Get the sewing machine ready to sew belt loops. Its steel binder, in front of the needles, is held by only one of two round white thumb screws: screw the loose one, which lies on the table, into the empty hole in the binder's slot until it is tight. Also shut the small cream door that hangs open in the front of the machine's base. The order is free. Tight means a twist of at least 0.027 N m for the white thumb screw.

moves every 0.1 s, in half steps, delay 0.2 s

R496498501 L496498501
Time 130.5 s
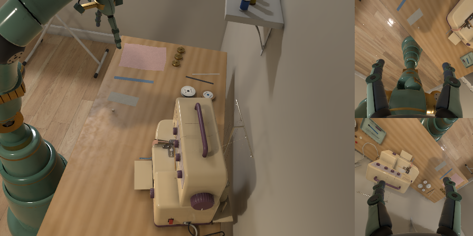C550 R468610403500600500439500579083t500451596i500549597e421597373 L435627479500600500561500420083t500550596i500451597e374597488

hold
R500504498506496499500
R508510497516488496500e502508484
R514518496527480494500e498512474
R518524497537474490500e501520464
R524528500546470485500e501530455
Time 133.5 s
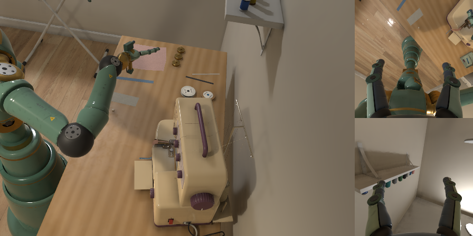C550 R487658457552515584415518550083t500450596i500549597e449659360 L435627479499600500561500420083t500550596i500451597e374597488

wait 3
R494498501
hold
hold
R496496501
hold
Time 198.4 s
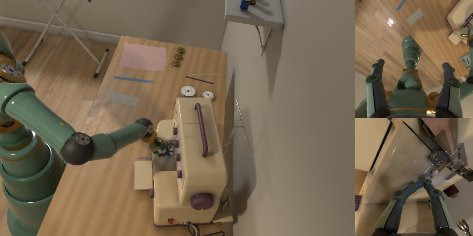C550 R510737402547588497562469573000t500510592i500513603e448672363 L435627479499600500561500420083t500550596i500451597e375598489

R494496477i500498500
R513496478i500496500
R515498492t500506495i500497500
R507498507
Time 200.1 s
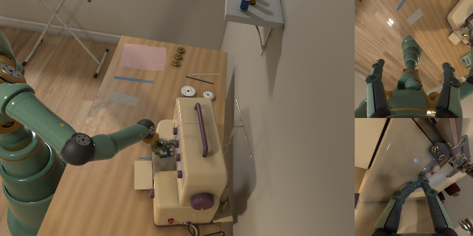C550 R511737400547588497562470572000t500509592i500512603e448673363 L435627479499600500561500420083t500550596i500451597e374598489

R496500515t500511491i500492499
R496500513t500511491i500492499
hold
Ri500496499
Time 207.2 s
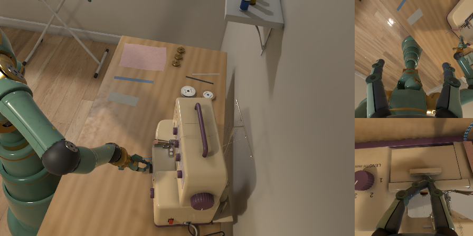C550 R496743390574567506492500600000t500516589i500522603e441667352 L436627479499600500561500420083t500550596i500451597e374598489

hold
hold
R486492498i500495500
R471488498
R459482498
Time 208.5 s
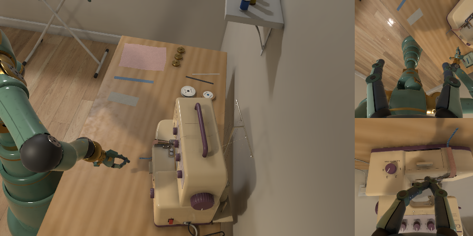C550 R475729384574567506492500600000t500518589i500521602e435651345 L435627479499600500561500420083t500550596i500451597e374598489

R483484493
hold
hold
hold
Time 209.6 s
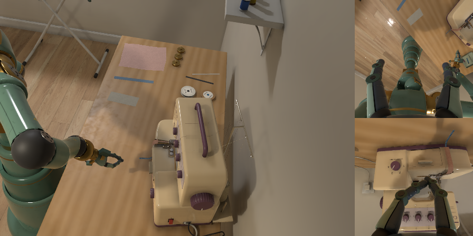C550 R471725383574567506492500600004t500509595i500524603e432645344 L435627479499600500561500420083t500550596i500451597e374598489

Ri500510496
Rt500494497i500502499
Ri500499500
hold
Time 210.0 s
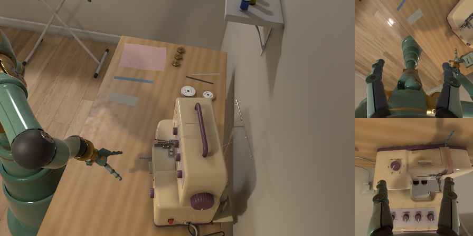C550 R471725383574567506492500600083t500451597i500552597e432645344 L435627479499600500561500420083t500550596i500451597e374598489

Ri500499500
Rt500501501
Ri500499500
hold
hold
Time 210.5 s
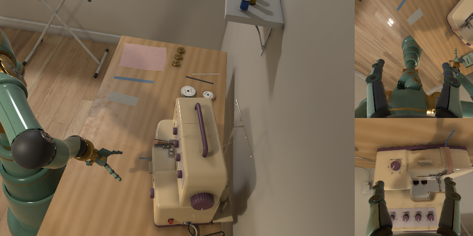C550 R471725383574567506492500600083t500449596i500551597e432645344 L435627479499600500561500420083t500550596i500451597e374598489

Rt500501500
hold
hold
hold
hold
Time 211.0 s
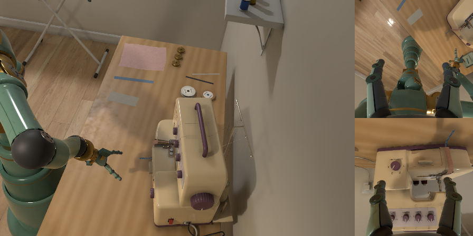C550 R471725383574567506492500600083t500450597i500550597e432645344 L435627479499600500561500420083t500550596i500451597e374598489

hold
hold
hold
hold
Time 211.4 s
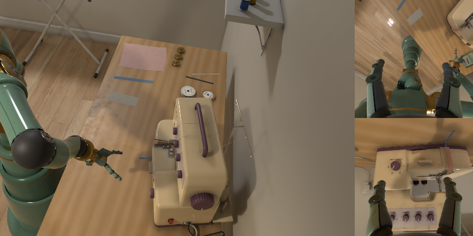C550 R471725383574567506492500600083t500450597i500550597e432645344 L435627479499600500561500420083t500550596i500451597e374598489

done
